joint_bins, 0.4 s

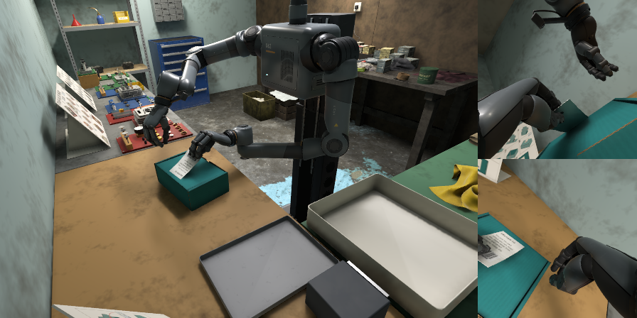R joints 56 57 -66 110 49 -59 56, 600 -95 151, -9 5 -99, 96 28 -8, 5, tips 17 36 123, 24 58 125, 6 57 124, -14 58 121. L joints -1 14 -49 95 -93 -60 101, 524 33 133, 85 16 -50, -50 -8 -86, 0, tips 17 -41 123, 24 -54 124, 6 -54 125, -13 -50 120. Torso joints 693. Base. Camera 797 857 597, -42 -76 -50, -86 50 -5

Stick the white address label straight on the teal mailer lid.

128 128 128 128 128 128 128 14 128 128 128 128 128 128 128 128 128 128 128 128 126 129 122 117 120 121 143 0 128 128 128 128 128 128 128 128 128 128 128 128 128 128 128 128
